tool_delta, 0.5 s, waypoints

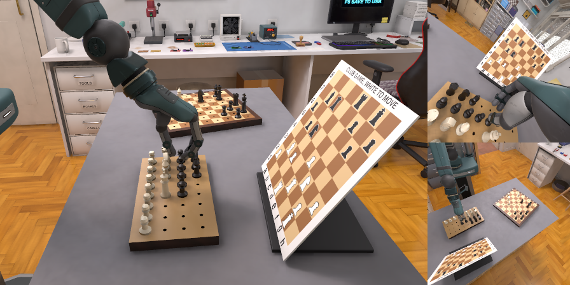R -67 321 582, 0 100 0, 98 0 -18, 13, tips 15 33 124, 24 61 125, 6 60 125. Camera 1274, 0 46 89, 100 0 0

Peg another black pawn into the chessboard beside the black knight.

R501499553500500500499t500500500i500501500m500500500
